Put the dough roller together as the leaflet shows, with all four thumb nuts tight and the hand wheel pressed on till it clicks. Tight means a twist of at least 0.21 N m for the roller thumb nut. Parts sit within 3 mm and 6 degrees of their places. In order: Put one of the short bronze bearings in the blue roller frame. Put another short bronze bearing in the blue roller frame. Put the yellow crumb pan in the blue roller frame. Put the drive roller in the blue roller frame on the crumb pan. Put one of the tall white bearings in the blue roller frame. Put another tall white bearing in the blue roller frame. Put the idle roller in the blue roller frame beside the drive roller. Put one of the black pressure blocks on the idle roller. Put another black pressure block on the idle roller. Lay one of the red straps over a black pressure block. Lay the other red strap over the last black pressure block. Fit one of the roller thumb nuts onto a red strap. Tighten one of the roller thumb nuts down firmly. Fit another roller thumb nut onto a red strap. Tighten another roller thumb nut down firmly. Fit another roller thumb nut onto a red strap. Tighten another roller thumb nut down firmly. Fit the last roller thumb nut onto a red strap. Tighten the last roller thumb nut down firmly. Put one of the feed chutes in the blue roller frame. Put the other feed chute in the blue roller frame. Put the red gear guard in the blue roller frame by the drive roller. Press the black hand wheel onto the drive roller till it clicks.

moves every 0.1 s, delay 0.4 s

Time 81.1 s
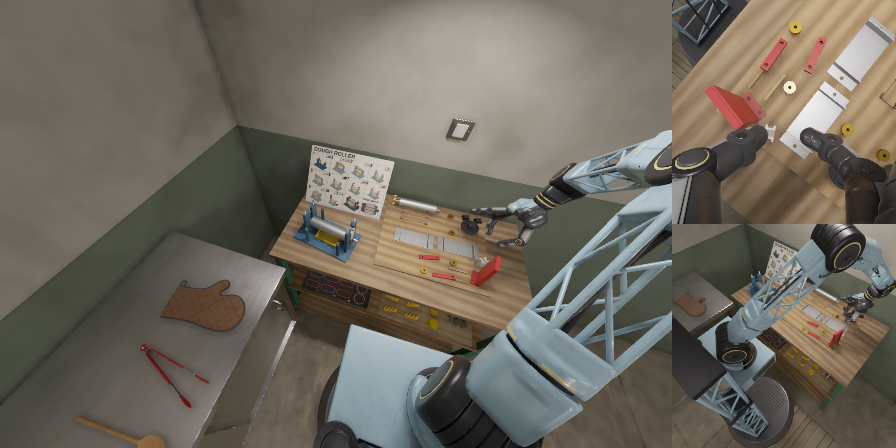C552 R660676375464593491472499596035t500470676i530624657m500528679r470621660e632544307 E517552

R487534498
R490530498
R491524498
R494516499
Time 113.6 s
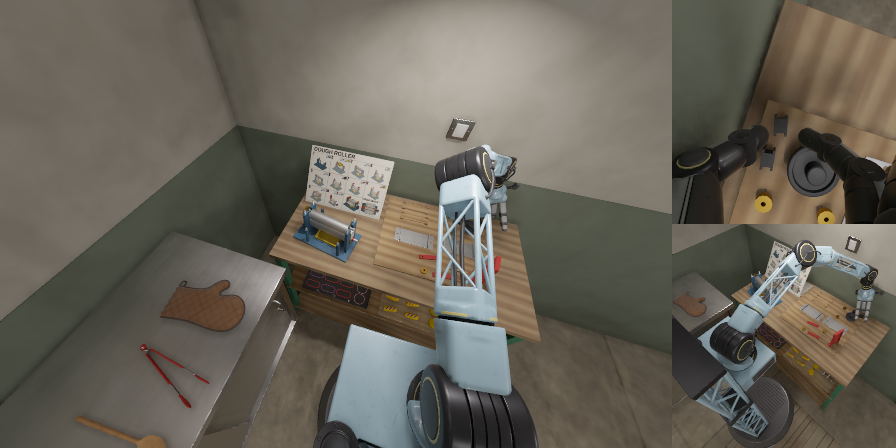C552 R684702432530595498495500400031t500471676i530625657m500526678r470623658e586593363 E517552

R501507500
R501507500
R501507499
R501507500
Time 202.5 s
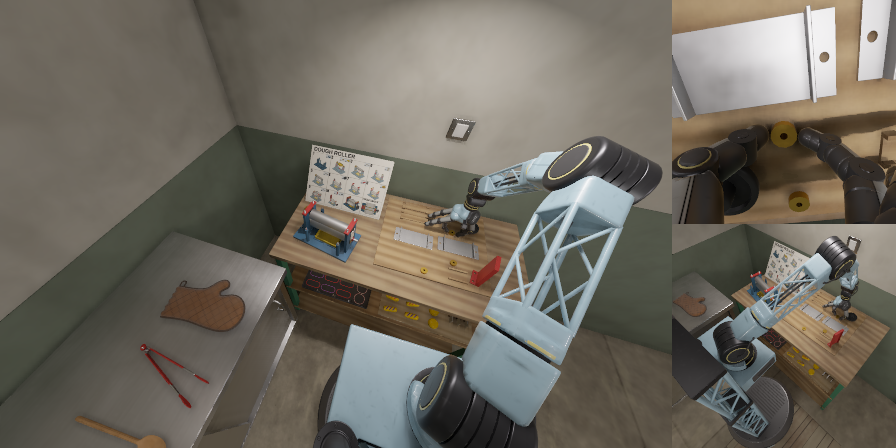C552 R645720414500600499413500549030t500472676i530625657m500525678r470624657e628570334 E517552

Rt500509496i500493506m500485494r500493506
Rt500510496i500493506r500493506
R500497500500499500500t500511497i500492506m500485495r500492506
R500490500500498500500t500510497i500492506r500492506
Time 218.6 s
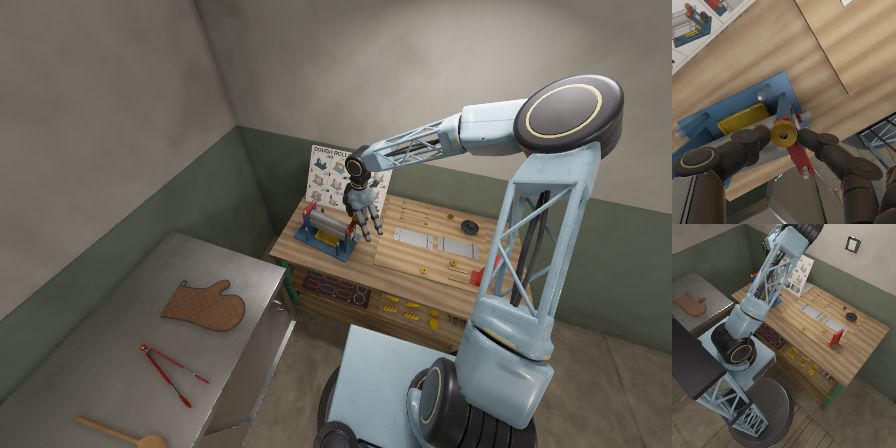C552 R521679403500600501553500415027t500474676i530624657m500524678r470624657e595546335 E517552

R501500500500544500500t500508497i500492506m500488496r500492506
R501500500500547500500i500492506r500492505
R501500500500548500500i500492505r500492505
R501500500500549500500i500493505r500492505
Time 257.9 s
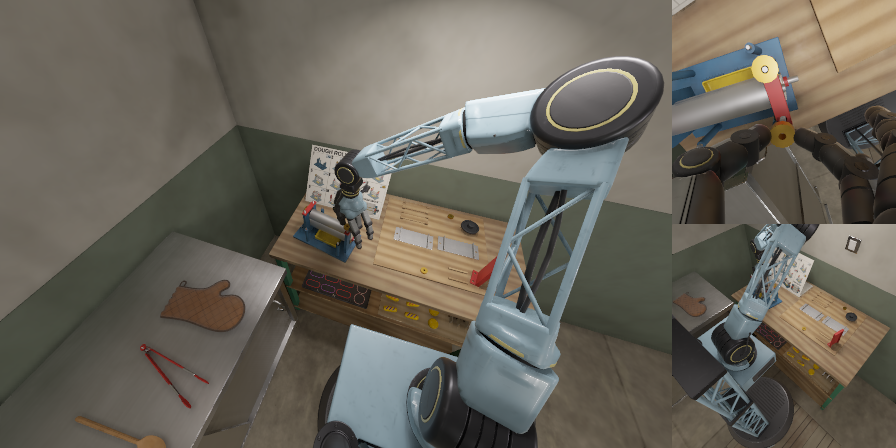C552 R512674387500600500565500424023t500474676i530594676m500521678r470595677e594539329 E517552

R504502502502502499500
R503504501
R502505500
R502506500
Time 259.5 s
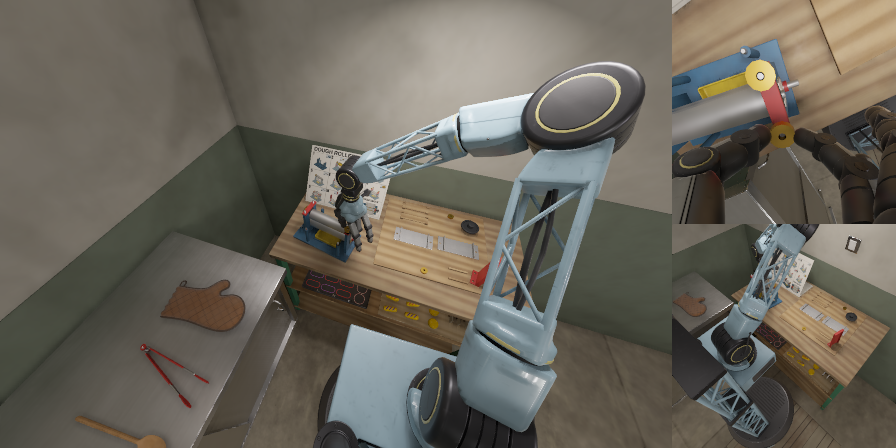C552 R513679388501600501564500423023t500474676i530594676m500520678r470595677e593541332 E517552

R500503497500525500500
R500503497500536500500
R500503497499544501500
R500503498499548501500m500489497
R501502498500550500500
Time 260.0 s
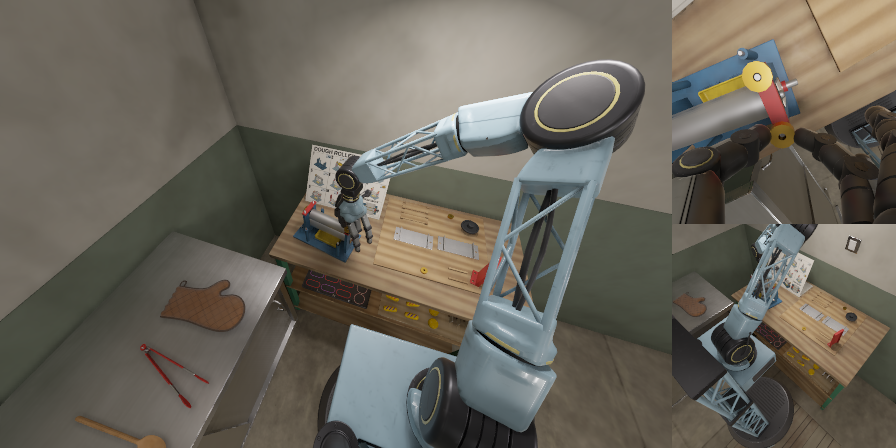C552 R513679388501600501556500417023t500474676i530594676m500520678r470595677e591540331 E517552

R501502498500550500500
R501502499500550500500
R502502499499550500500
R502503499499550500500
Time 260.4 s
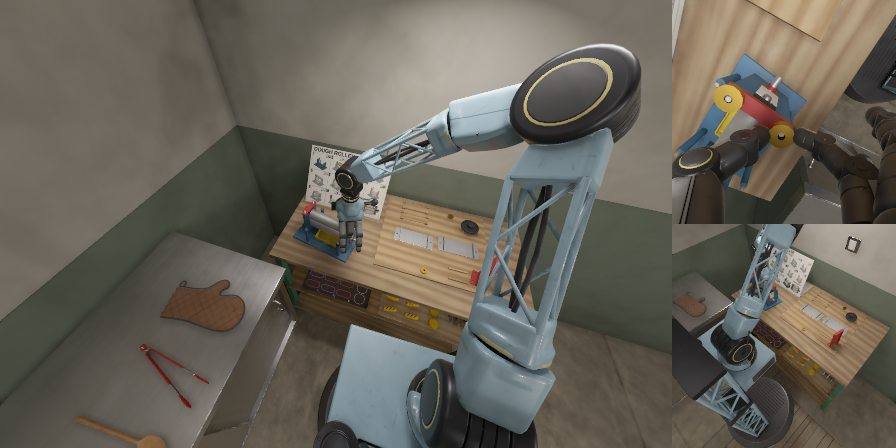C552 R512679388500600500499500400023t500473676i530594676m500520677r470595677e583535328 E517552

R502503498500550500500
R502502498500550500500
R502502498500550500500
R502502498500551500500
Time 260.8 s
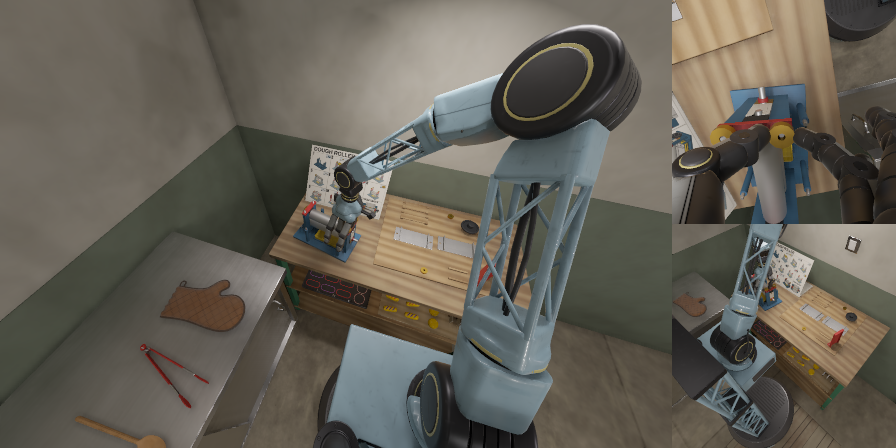C552 R512679388501600500432501427023t500473676i530594676m500520678r470595677e573530325 E517552

R502502498500552500500
R502502498500552501500
R503502498500552501500
R502502497500552500500
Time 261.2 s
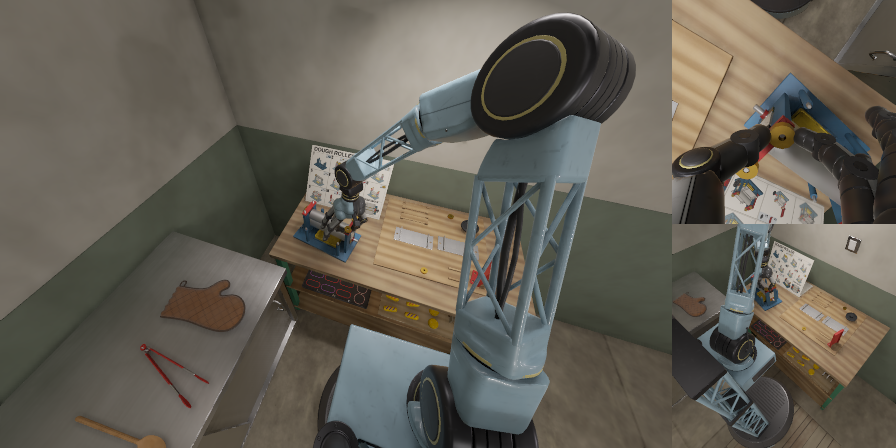C552 R512679388500600500400500492023t500474676i530594676m500520678r470595677e563526321 E517552

R502502497499552500500
R502502497499552500500
R502502498500552500500
R502502497500551500500
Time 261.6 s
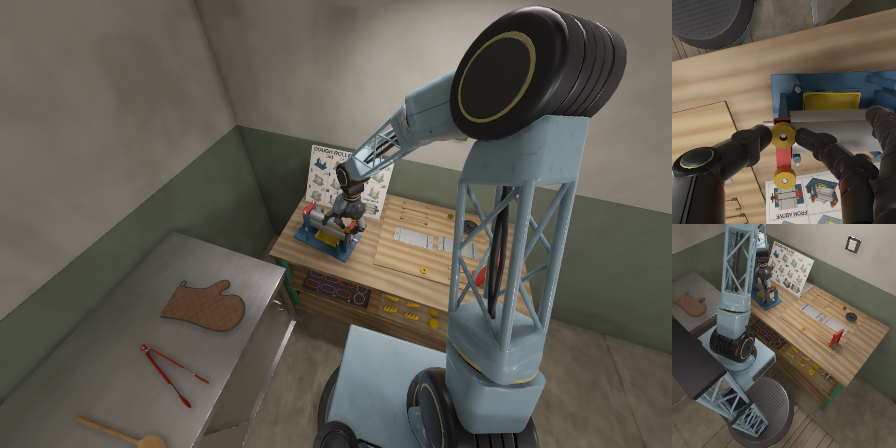C552 R513679388499600501423499564023t500475675i530594676m500522678r470595677e555524318 E517552

R502502497500550500500
R502502497500550500500
R502502497500550500500
R502502497499550500500
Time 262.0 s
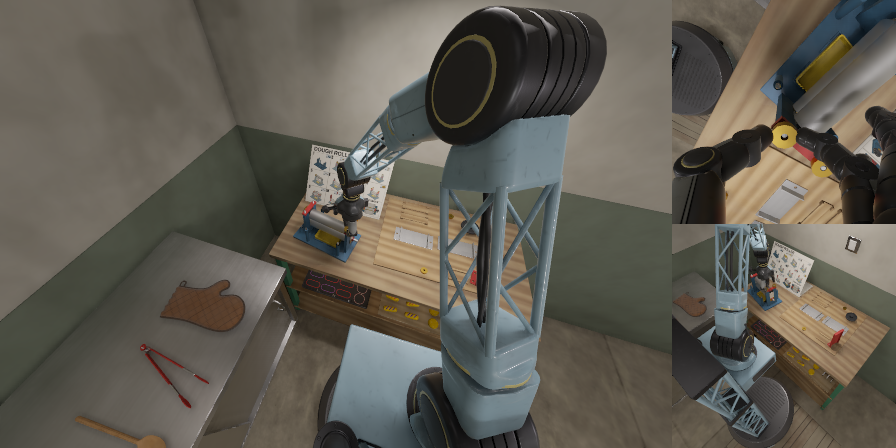C552 R513679388499600501490499599023t500476675i530594676m500523678r470595677e545523315 E517552

R502502497499550500500
R502502497500550500500
R502502497500550500500t500506498m500485495
R502502497500550500500
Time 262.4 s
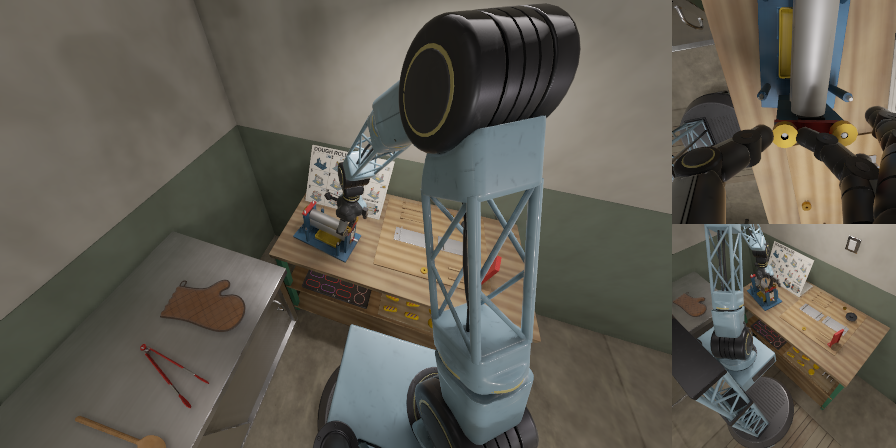C552 R513679388500600502560499580023t500476675i530594676m500523679r470595677e537522312 E517552

R501502497500550500500
R501501496500550500500
R501501497500550500500
R500502497500550500500
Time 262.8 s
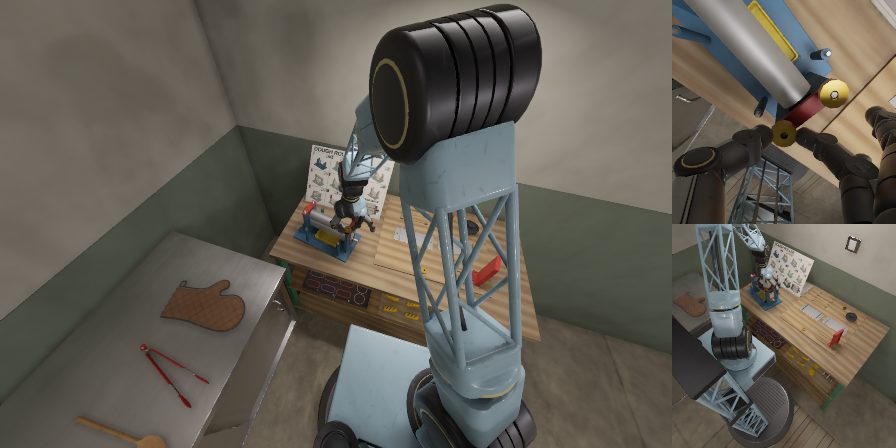C552 R513679388500600501598499519023t500476675i530595676m500522678r470595677e528523309 E517552

R500502497500550500500t500509497m500489496
R500501498500549500500
R500501498500544500500
R500502498500536500500
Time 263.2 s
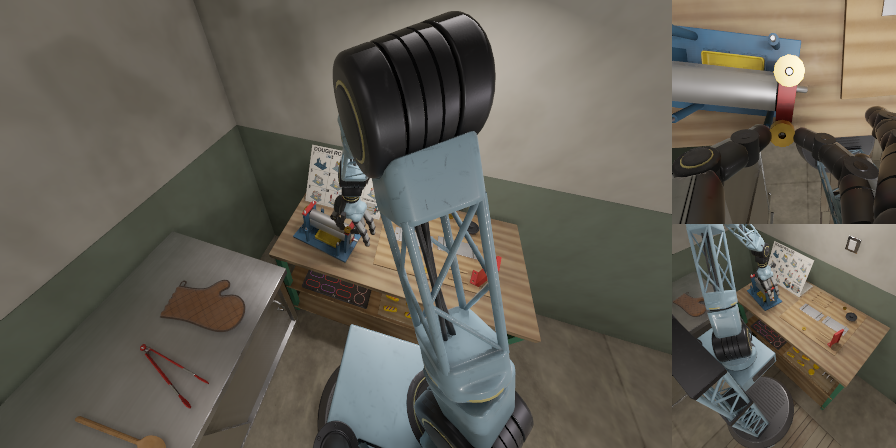C552 R513679387501600501590500455023t500474676i530594676m500520678r470595677e518525306 E517552

R501501498500522500500
R501501498e482510499
Re485509500
hold
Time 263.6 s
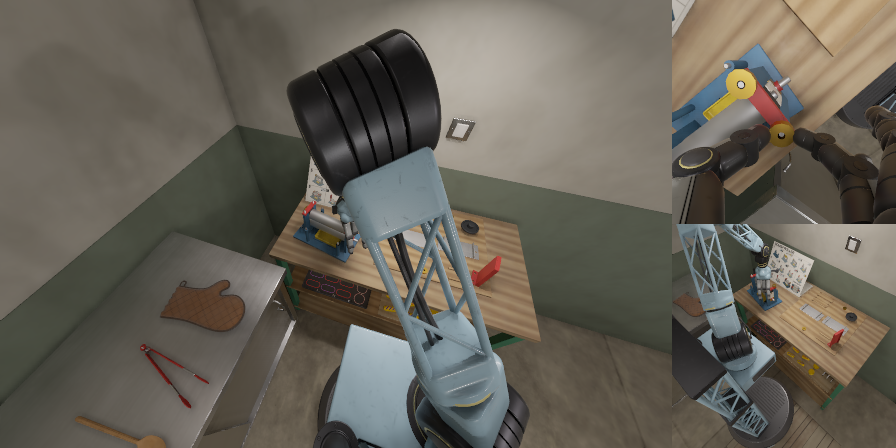C552 R513679387501600501530501405023t500473676i530594676m500520678r470595677e508528303 E517552

R501500499500500500500
hold
hold
hold
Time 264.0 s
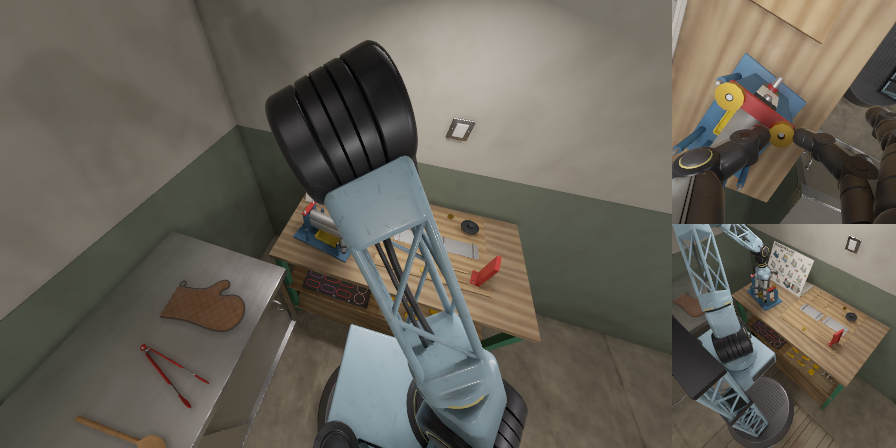C552 R512679387501600501512501401023t500473676i530594676m500519678r470595677e505529302 E517552

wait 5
R501501499500499500500t500505499m500495499
R501501498500498501500t500499500m500499500
R501501498499494501500m500501500
R502502498499487500500
R501502499500475500500t500500499m500502500
R502501499500461500500t500499500i500502499m500502500r500502499
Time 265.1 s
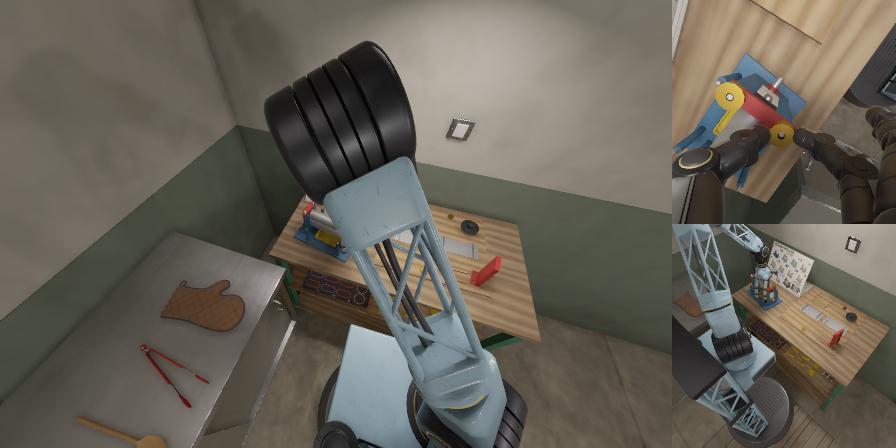C552 R512679388502600501512501401023t500473676i530594676m500520678r470595677e504529302 E517552

R503500499500453500500t500497500m500504500
R502500499500450500500t500497500
R502501500500450500500
R502501500499450501500t500500499i500512494m500504500r500513493
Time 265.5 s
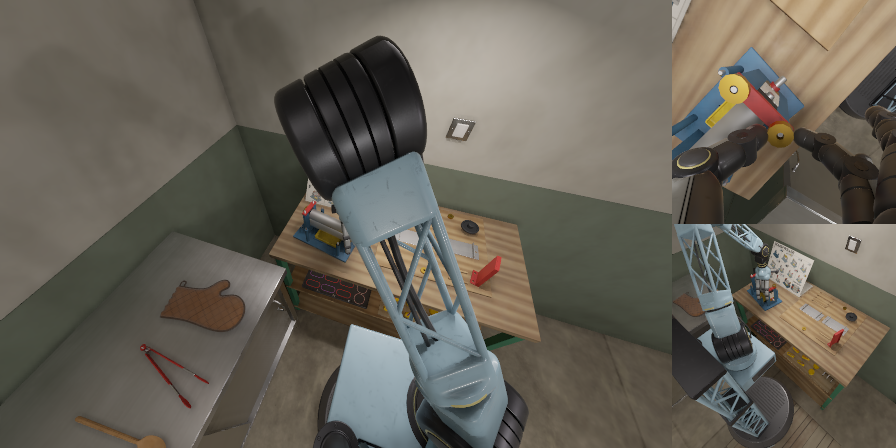C552 R513679387501600500527500404026t500471676i530594676m500520678r470595677e508528303 E517552

R502500500499450501500t500502500i500519489r500517490
R502500500500451500500i500517490r500516490
R502501500500451500500t500502500i500513491r500516489
R502501500500451500500i500510493r500512491
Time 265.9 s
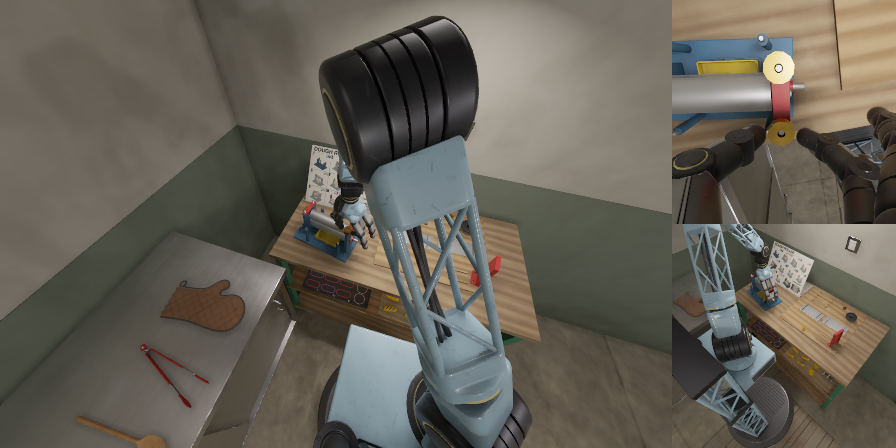C552 R513679387501600501588499452033t500467676i530596675m500524678r470596676e518525306 E517552

R502501501500450501500i500508494r500508493
R501500500499450501500i500506496
R501501500499451500500r500505496
R502501501500451500500r500503497
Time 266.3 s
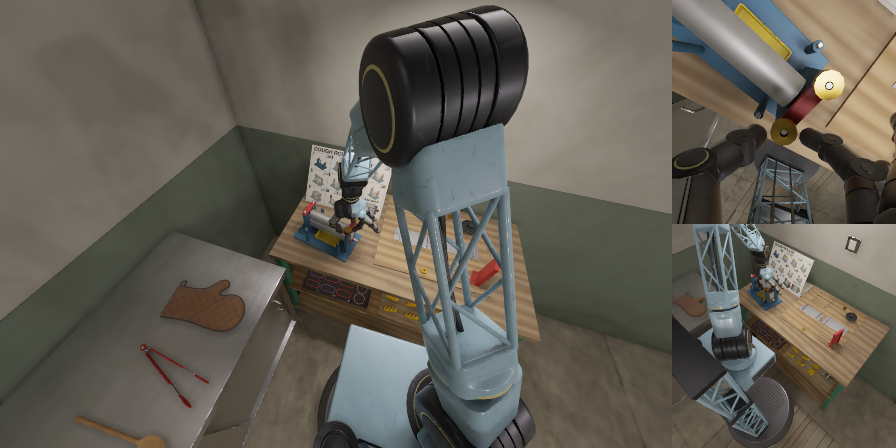C552 R513679387501600501597499524035t500469676i530615664m500528678r470616664e527523309 E517552

R502501501500451501500r500503497
R501500500500451501500i500501499r500505496
R501501500500451500500r500503497
R500501500500450500500
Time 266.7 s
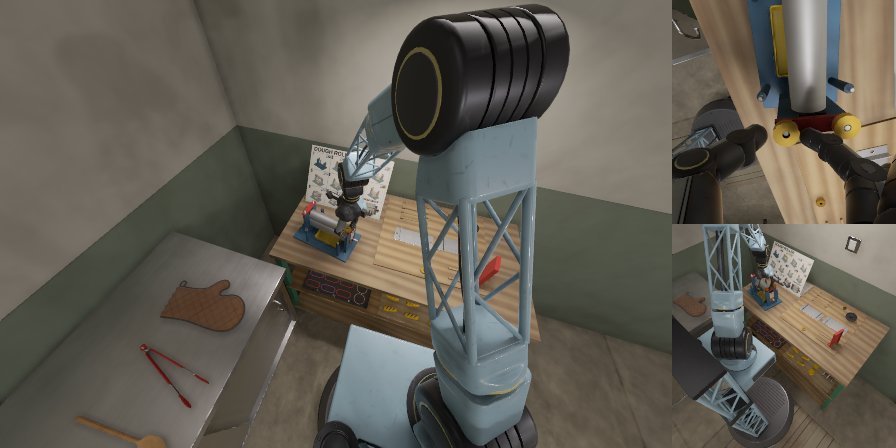C552 R513679387500600501554499584035t500470676i530625657m500528678r470620661e536522312 E517552

R501501500499450500500r500505496
R502500500499451500500r500505496
R501500500500451500500i500502498
R500501500500451500500r500503497
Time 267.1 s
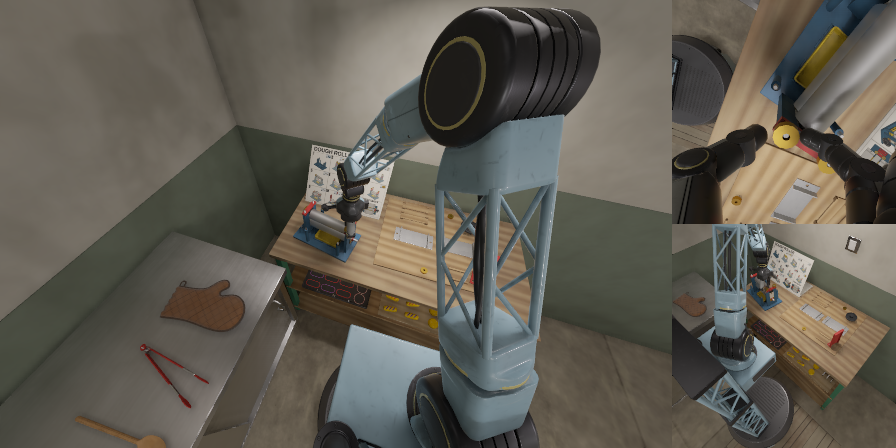C552 R513679388500600501483499599035t500470676i530623658m500528678r470621660e545523315 E517552

R501501499500451500500
R501501500499450500500
R501501499499450500500
R501501499500451501500
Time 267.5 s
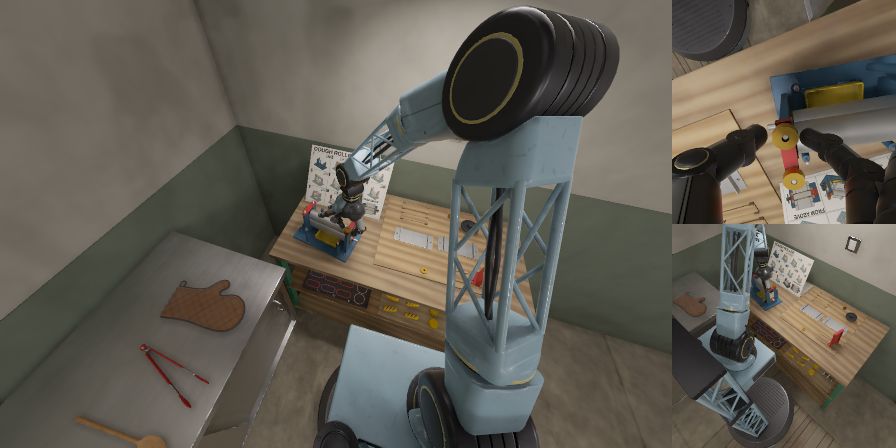C552 R513679388500600500420500560035t500470676i530623658m500528678r470623658e554524318 E517552

R501501499500451501500
R501500499500451500500
R501501499500451500500
R501501499500450500500
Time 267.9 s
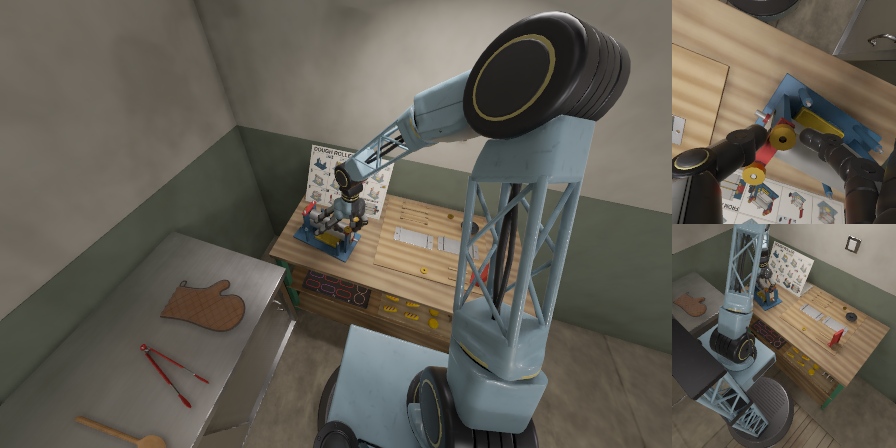C552 R512679388501600500401501489035t500470676i530623659m500528678r470625657e563526321 E517552

R502501499500450500500
R502501499500451500500
R502501499500451500500
R501501499500452500500
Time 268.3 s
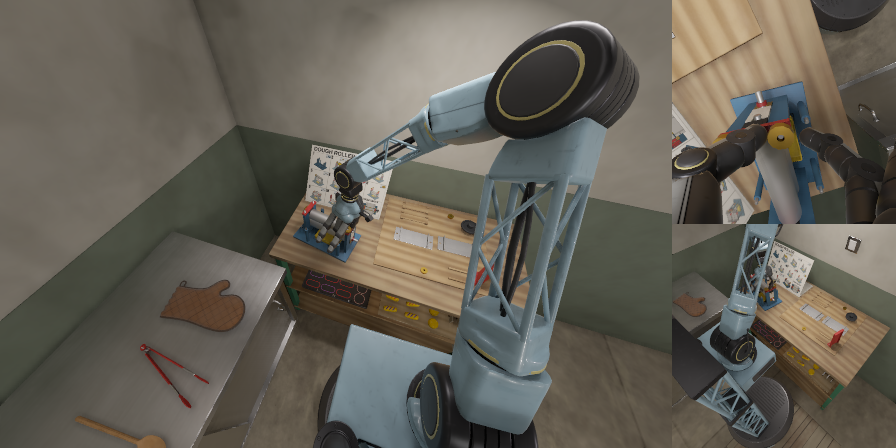C552 R512679387501600500434501425035t500469676i530623659m500528678r470625657e572529325 E517552

R502500499500453500500t500501500
R502501499499458500500
R502501499499465500500
R501501500500479501500
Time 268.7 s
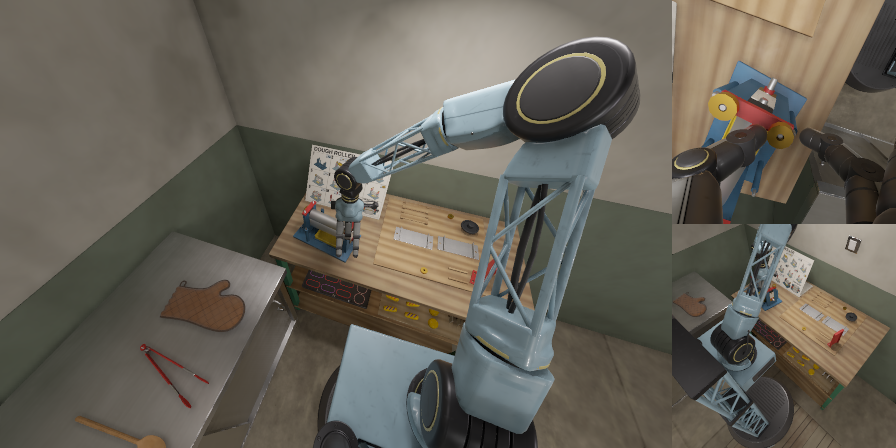C552 R512680387501600501503501400035t500469676i530623659m500528678r470625657e582534328 E517552

R501500500500492501500
R501500499500499500500
hold
Rt500501500i500502498m500499500
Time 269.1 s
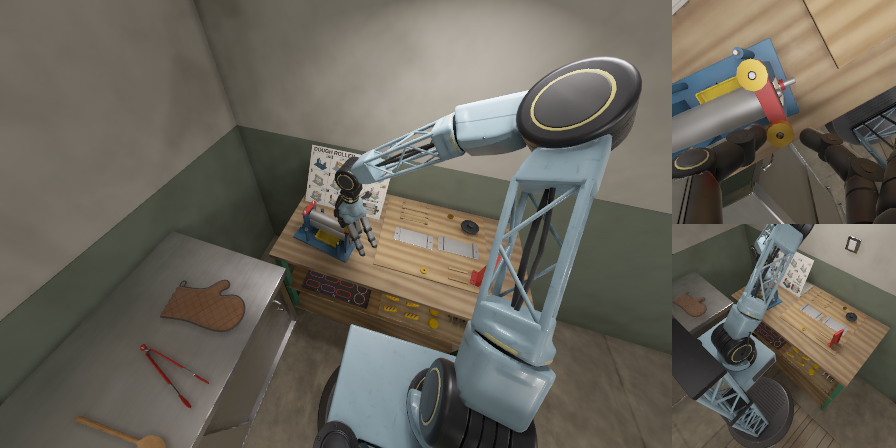C552 R513680387501600500562500421035t500469676i530623659m500528678r470625657e591540331 E517552

R502500501500501500500t500505500m500495500
R502500502500502500500
R502500502500503500500t500499500m500495500
R502500500500503500500t500498500m500495500
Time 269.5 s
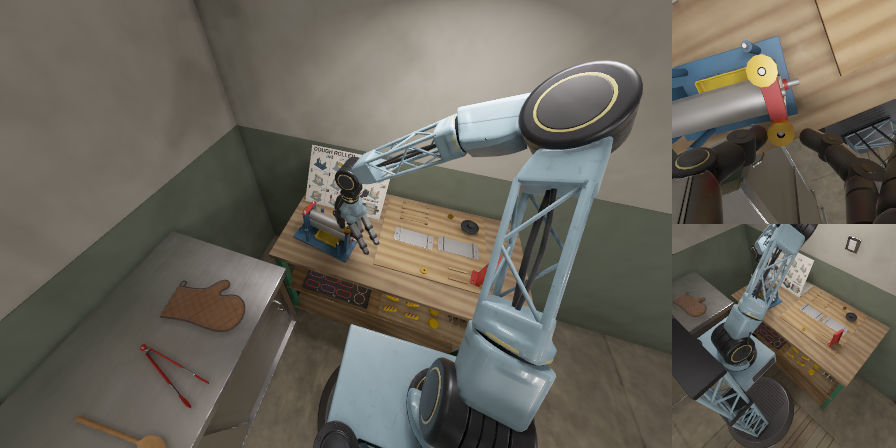C552 R512680387501600501568500426034t500470676i530623659m500528678r470625657e592541332 E517552

R502500500500505500500t500501500m500499500
R501501500500508500500t500506499i500502498m500495498r500498502
R501501500501515500500t500509498i500498502m500491497r500493506
R501501500501523500500t500510497i500493505m500487495r500493506
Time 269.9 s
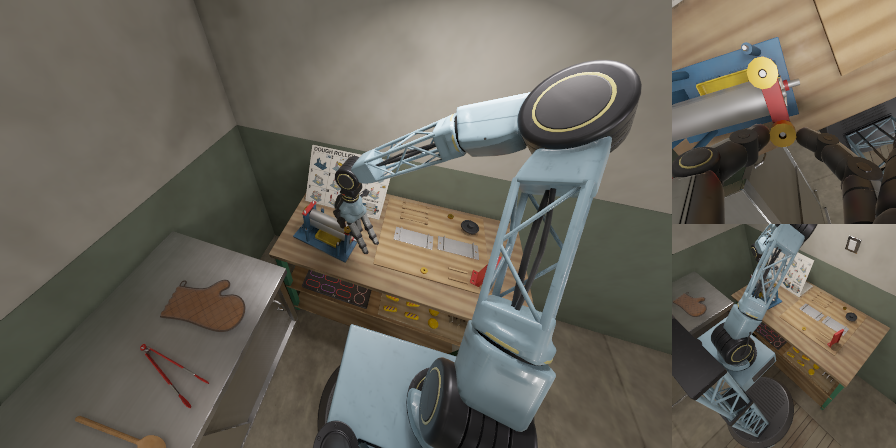C552 R513679388501600501566500424028t500472676i530622659m500523678r470625657e592541332 E517552

R501500499500534501500i500491507r500492506
R501500500500542501500i500492506r500492506
R501500500500546500500i500497502r500492506
R501500500500548500500i500499501r500492505
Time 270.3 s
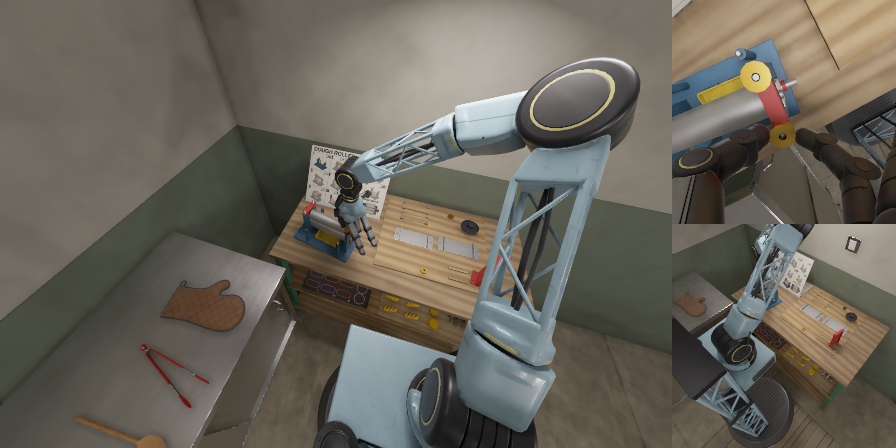C552 R513679388501600501555500416026t500473676i530621661m500522678r470623659e590539331 E517552

R501500500500549500500r500492505
R502500500500549500500i500501499r500492505
R502500500500549500500r500492505
R502500500500549500500i500499500r500492504
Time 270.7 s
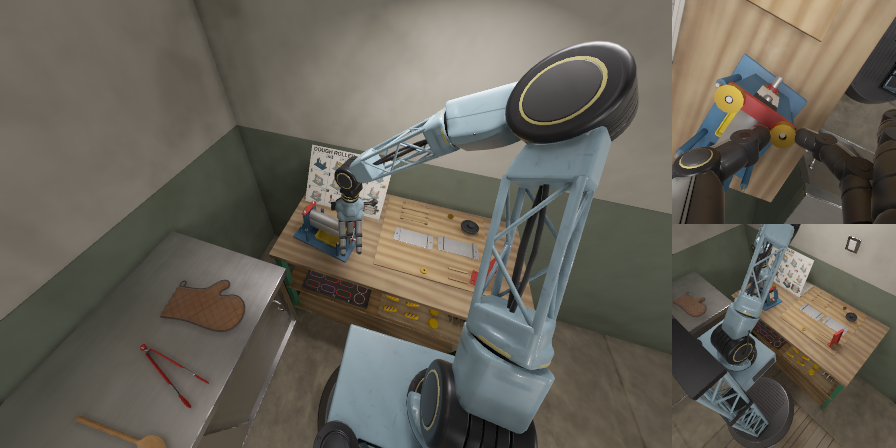C552 R512679388501600501499501400025t500473676i530608670m500521678r470613667e581534328 E517552

R502500500500549500500i500496502r500495502
R502500499500550500500i500495503r500497501
R502500499500551500500i500494503r500497501
R502500499500551500500
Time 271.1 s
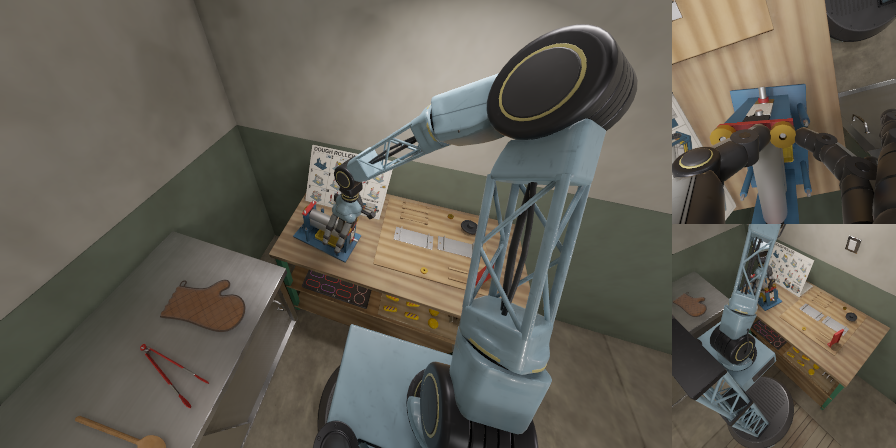C552 R512679388501600500432500427025t500473676i530608670m500521678r470603673e572530325 E517552

R502500499500551500500
R502500499501551500500i500496502
R502500499501551500500
R502500499500551500500
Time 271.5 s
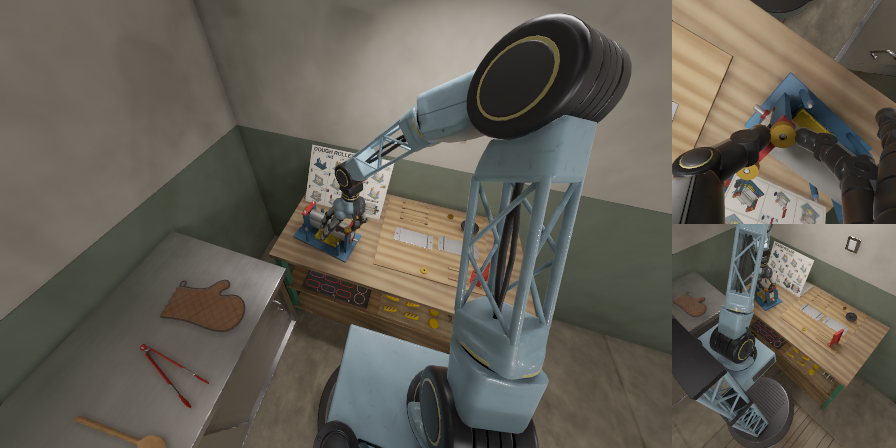C552 R512679389500600500400500494025t500474676i530603673m500522678r470597675e562526321 E517552

R502500499500551501500i500497501
R502499499500551500500
R502499498500550500500
R501500498500549500500
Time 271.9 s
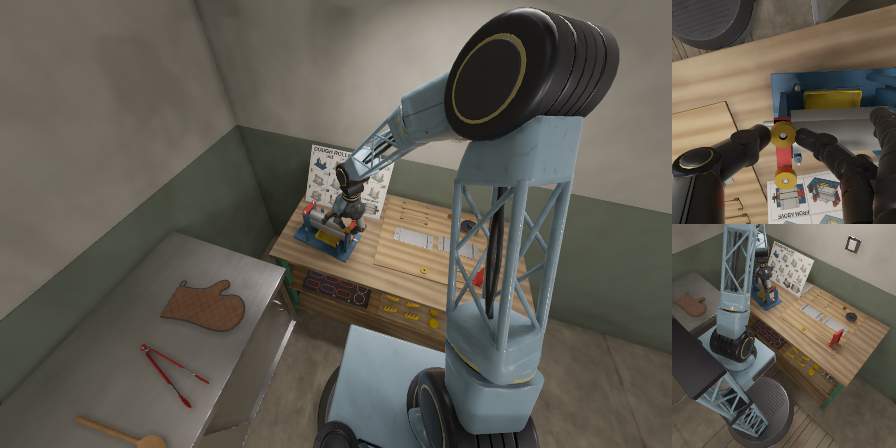C552 R513679389500600501424499565025t500474676i530598675m500522678r470595676e553524318 E517552

R502500499500549500500
R501500499500549500500
R501500499501549500500
R501499499501549500500
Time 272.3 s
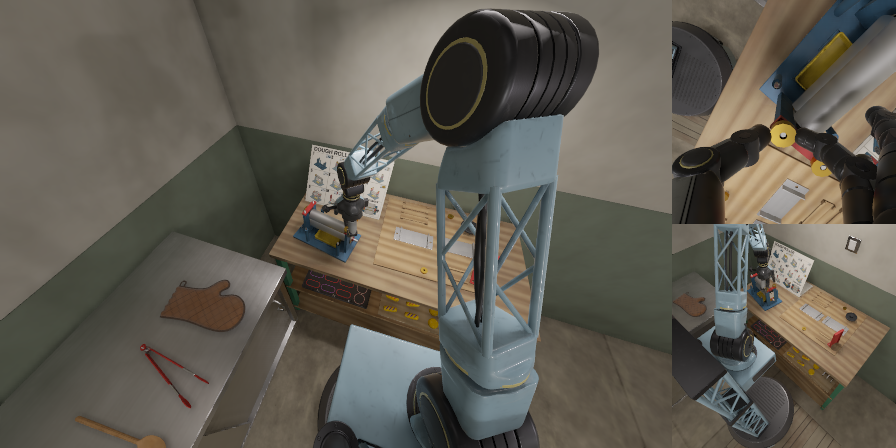C552 R513679389500600501491499600024t500474676i530595676m500522678r470595676e544523315 E517552

R501499499500549500500
R501500499500549500500
R501500499501549500500
R501499499501549500500
